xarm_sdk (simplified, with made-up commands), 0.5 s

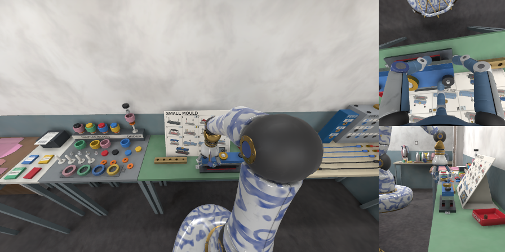R 400 -1 123, 0 0 -100, 69 72 0, 63, tips 0 -32 147, 28 16 147, -48 24 148. Base. Camera 25 140 702, 76 -9 -65, -11 -99 0
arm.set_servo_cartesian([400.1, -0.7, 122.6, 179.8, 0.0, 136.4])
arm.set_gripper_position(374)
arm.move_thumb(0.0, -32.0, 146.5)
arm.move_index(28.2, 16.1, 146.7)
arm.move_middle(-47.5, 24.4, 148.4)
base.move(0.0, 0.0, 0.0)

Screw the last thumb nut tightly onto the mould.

arm.set_servo_cartesian([416.3, 30.4, 121.7, 180.5, -0.3, 136.5])
arm.set_gripper_position(230)
arm.move_index(28.0, 15.7, 146.6)
arm.move_middle(-14.6, 6.5, 140.5)
base.move(0.0, -0.3, -0.1)
